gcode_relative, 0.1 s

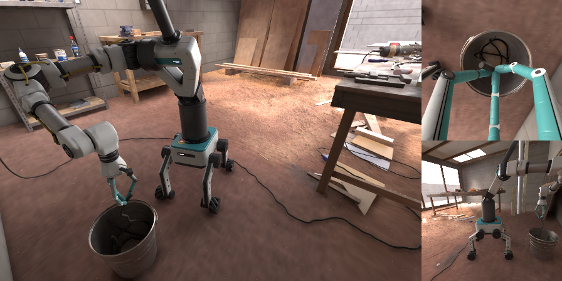R 580 -65 422, -1 -1 -100, 79 -61 0, 7, tips 0 -7 198, 14 5 196, 7 5 191. Base. Camera 979 438 1009, -81 -28 -52, -31 95 -3

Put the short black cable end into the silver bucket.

G91 G1 X10.7 Y0.0 Z-15.8 A0.0 B0.0 C-10.8 S37.6
